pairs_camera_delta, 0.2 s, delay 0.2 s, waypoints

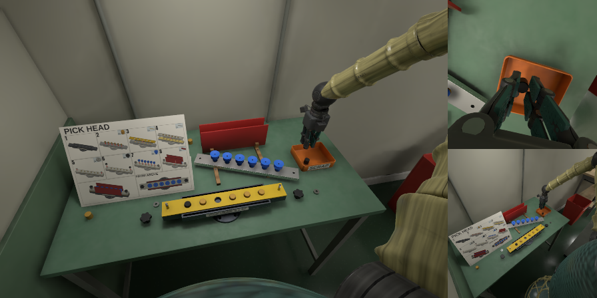R 363 -32 942, 0 72 70, 98 -13 13, 18. Base. Head -22 44. Camera 1575, 0 -72 -70

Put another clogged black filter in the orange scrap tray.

position x=-5 y=+7 z=+7 rotation rx=+0.1 ry=-0.2 rz=-0.1 grip=-18 | base forward=+0 left=+0 turn_left=+0.0
